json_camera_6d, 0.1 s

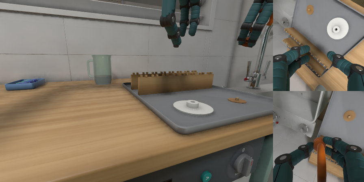R 309 -144 339, 8 76 64, -74 48 -48, 16, tips 0 -17 145, 12 17 147, -12 15 146. L 97 -123 264, 29 75 60, -60 63 -50, 36, tips 0 27 146, 12 -26 147, -12 -26 146. Base. Head 0 14. Camera 1002, 0 -97 -25
{"right": {"position": [0.309, -0.144, 0.339], "rotation": [0.673, 0.434, -0.599, -0.735, 0.481, -0.477], "gripper": 0.016, "thumb": [0.000, -0.017, 0.145], "index": [0.012, 0.017, 0.147], "middle": [-0.012, 0.015, 0.146]}, "left": {"position": [0.097, -0.123, 0.264], "rotation": [0.745, 0.214, -0.632, -0.600, 0.628, -0.495], "gripper": 0.036, "thumb": [0.000, 0.027, 0.146], "index": [0.012, -0.026, 0.147], "middle": [-0.012, -0.026, 0.146]}, "base": [0.000, 0.000, 0.000], "head": [-0.001, 0.250]}

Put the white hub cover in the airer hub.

{"right": {"position": [0.316, -0.152, 0.346], "rotation": [0.889, 0.265, -0.374, -0.450, 0.658, -0.604], "gripper": 0.001, "thumb": [0.000, -0.001, 0.139], "index": [0.012, 0.003, 0.142], "middle": [-0.012, 0.005, 0.142]}, "left": {"position": [0.120, -0.089, 0.257], "rotation": [0.738, 0.184, -0.649, -0.665, 0.357, -0.656], "gripper": 0.036, "thumb": [0.000, 0.027, 0.146], "index": [0.012, -0.026, 0.147], "middle": [-0.012, -0.026, 0.146]}, "base": [0.000, 0.000, 0.000], "head": [0.000, 0.250]}
